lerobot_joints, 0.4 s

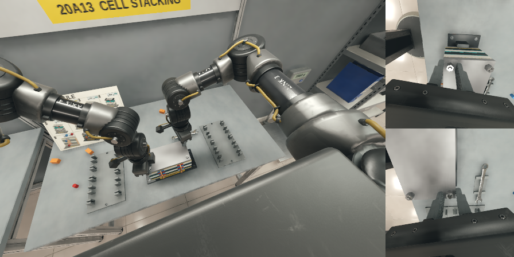R joints 90 13 -110 105 -70 -6 82, 460 -102 1017, 0 0 -100, 99 15 0, 26. L joints 98 3 -124 119 -56 -8 -82, 383 75 1018, 0 0 -100, 98 -21 0, 25. Torso joints 912. Base. Camera 119 -26 1599, 55 -21 -81, -35 -94 0
{"right_j1.pos": 89.6, "right_j2.pos": 13.2, "right_j3.pos": -110.5, "right_j4.pos": 104.6, "right_j5.pos": -70.4, "right_j6.pos": -5.6, "right_j7.pos": 81.8, "right_grip.pos": 24, "left_j1.pos": 98.4, "left_j2.pos": 3.2, "left_j3.pos": -124.4, "left_j4.pos": 118.8, "left_j5.pos": -56.0, "left_j6.pos": -8.0, "left_j7.pos": -81.7, "left_grip.pos": 23, "t1.pos": 912.5, "forward.pos": 0.0, "left.pos": 0.0, "turn_left.pos": 0.0}

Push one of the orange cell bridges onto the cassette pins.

{"right_j1.pos": 90.3, "right_j2.pos": 13.3, "right_j3.pos": -110.1, "right_j4.pos": 105.2, "right_j5.pos": -70.9, "right_j6.pos": -5.1, "right_j7.pos": 82.2, "right_grip.pos": 24, "left_j1.pos": 99.1, "left_j2.pos": 3.3, "left_j3.pos": -123.9, "left_j4.pos": 119.4, "left_j5.pos": -56.3, "left_j6.pos": -7.5, "left_j7.pos": -81.2, "left_grip.pos": 24, "t1.pos": 912.6, "forward.pos": 0.0, "left.pos": 0.0, "turn_left.pos": 0.0}
